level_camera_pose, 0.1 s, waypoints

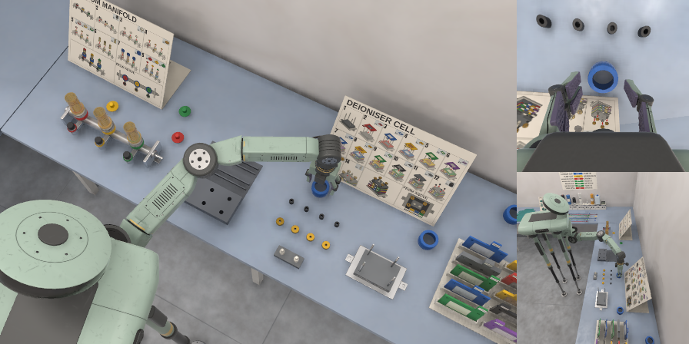R 170 1705 699, 0 100 0, -91 0 41, 71. Base. Camera 1771, -2 92 40, 100 2 0
R543926425500600500409500541071 B500500500

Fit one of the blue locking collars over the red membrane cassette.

R543931425500600500409500542071
